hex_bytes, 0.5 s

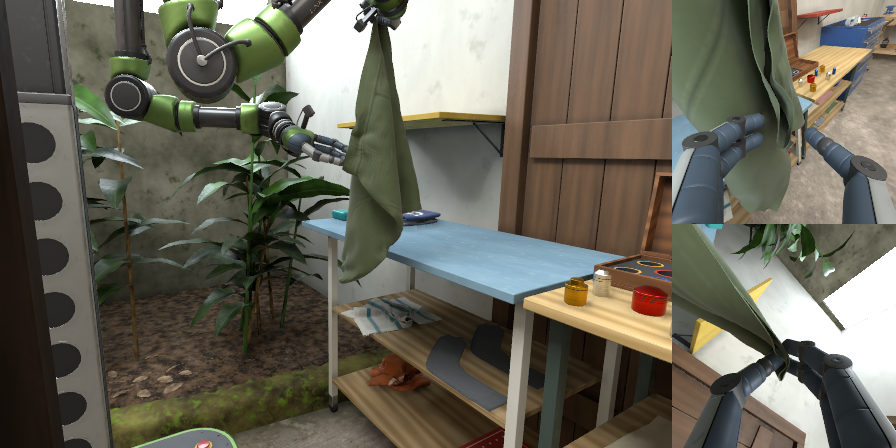R 97 -297 980, -3 0 100, -77 -64 -2, 0, tips 0 -7 146, 12 6 147, -12 4 147. L 14 17 969, 90 38 -23, -32 19 -93, 44, tips 0 31 145, 12 -29 146, -12 -30 146. Base. Camera 1073, 0 18 98, 100 0 0

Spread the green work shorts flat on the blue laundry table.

800800800800800800FFF8008008008008008008008008007F780685B800800800A6C800800800800800800800800800800800800
